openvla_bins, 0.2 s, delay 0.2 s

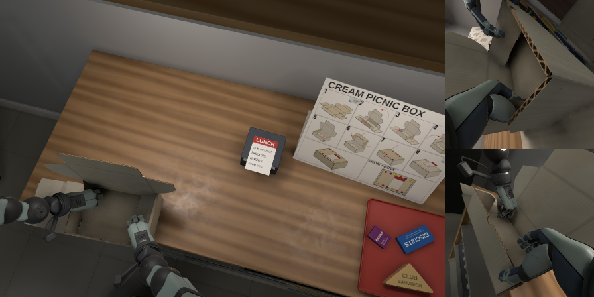R -248 250 1003, -26 30 92, -31 -93 21, 61, tips 14 3 105, 18 78 106, 4 75 105, -11 74 102. L -399 162 1094, -6 5 100, -98 20 -7, 0, tips 11 -30 105, 17 -40 105, 4 -43 103, -10 -42 101. Base. Camera 1952, 0 -37 -93

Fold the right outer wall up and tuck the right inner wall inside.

131 132 133 105 149 132 198 128 127 128 128 128 128 128 128 128 128 128 128 128 128 128 128 128 128 0 128 128 128 128 128 128 128 128 128 128 128 128 128 128 128
